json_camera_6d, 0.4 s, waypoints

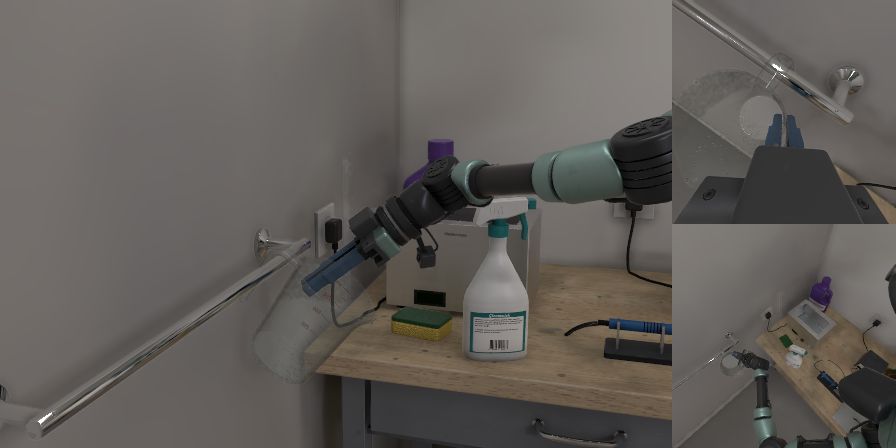R -35 86 1185, -79 58 19, -13 -46 88, 6. Camera 549, -2 -97 -24
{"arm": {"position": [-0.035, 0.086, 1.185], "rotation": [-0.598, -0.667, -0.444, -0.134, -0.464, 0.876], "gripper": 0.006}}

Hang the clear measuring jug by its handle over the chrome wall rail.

{"arm": {"position": [-0.034, 0.088, 1.185], "rotation": [-0.596, -0.663, -0.453, -0.141, -0.469, 0.872], "gripper": 0.034}}
